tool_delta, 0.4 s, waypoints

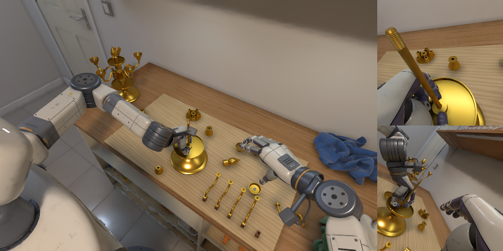R 180 513 322, -27 84 46, -43 -54 73, 96, tips 15 -12 123, 21 106 124, 4 106 125, -13 107 122, -28 104 102. L -5 652 482, 35 93 -6, -10 -2 -99, 10, tips 17 -29 107, 20 -65 108, 6 -44 65, -9 -41 58, -21 -38 54. Base. Camera 1603, -1 74 67, 100 1 0

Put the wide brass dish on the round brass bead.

R500500500500501500500 L500500499500500500512t499509501i498492499m500501506r500500504l500499501 B500500500
